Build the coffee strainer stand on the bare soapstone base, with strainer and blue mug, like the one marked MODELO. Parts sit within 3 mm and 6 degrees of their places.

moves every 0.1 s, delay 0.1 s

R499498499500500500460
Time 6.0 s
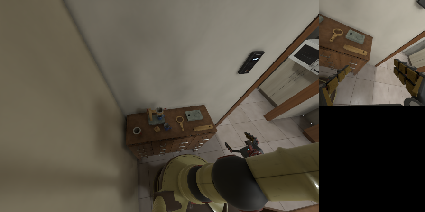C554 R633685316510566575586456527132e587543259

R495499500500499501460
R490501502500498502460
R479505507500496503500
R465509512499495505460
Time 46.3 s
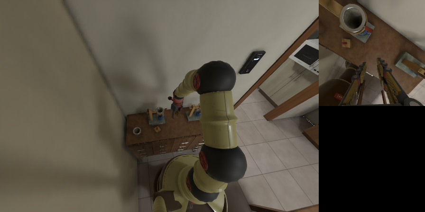C554 R528703375501600500570499571034e538551312

R442521479500493501500
R443523479500496501500
R448524481500498502500
R456525483
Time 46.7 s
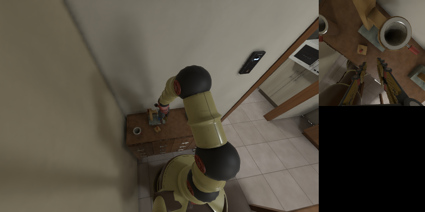C554 R503713367502600500563499578034e524555313

R470520489
R484514494
R495507497
hold
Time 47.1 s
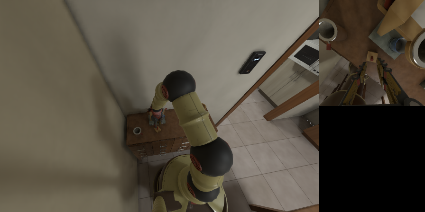C554 R492721362501600500563500578034e515561315

hold
hold
hold
hold
R502499500
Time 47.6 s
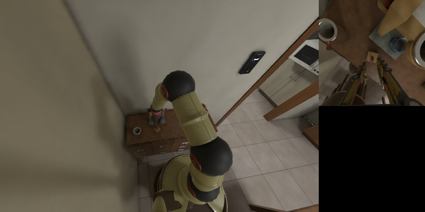C554 R491722362500600500563500578034e514562316

R503499501
hold
hold
hold
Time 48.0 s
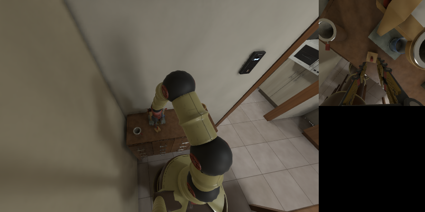C554 R492722363500600500563500578034e515562316

R500505499
R500512499
R500519499
R500521500
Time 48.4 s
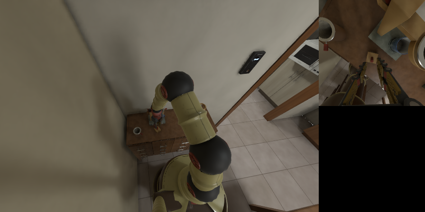C554 R492725363500600500563500578034e514564318

R501519500
R502514499
R502506499501500500500
R502501498
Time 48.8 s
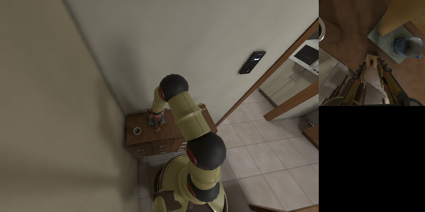C554 R492733363500600500563500578034e512570322

hold
hold
R501498499500500500472
hold
